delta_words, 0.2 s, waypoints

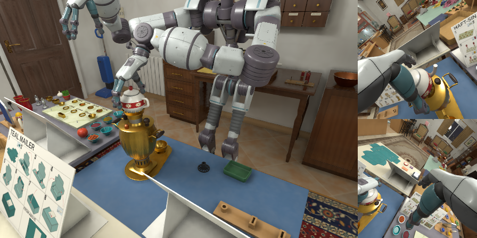R -376 98 926, 0 100 0, -52 0 -86, 119, tips 21 -14 152, 30 130 154, 6 130 155. L -214 343 813, 0 100 0, 51 0 86, 119, tips 21 21 148, 30 -137 150, 6 -137 151. Base. Camera 662, -2 49 87, 100 4 0

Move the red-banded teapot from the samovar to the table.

R right 0t500500500 L down 16 tipaway 0t500495503i500506503m500505503 B500500500
